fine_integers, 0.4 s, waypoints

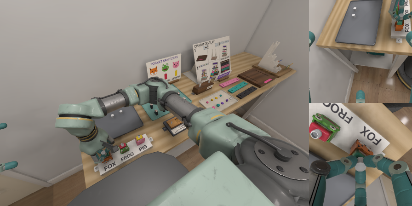R 365 44 89, 0 0 -100, -12 99 0, 12, tips 0 -14 146, 12 7 146, -12 7 146. L 450 284 213, 28 -77 -57, -86 -47 21, 142, tips 0 82 147, 71 -41 147, -71 -41 147. Base. Camera 95 -38 577, 60 -36 -72, -51 -86 0
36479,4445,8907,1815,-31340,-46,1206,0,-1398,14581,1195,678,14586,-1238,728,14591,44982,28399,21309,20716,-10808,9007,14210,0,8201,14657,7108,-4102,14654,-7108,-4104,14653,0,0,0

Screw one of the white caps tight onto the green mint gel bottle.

36462,4496,8932,6980,-30624,6,1511,0,-1686,14594,1387,797,14606,-1417,845,14607,44998,28390,21310,20719,-10810,9004,14210,0,8202,14656,7111,-4104,14652,-7110,-4105,14652,1,-4,-2
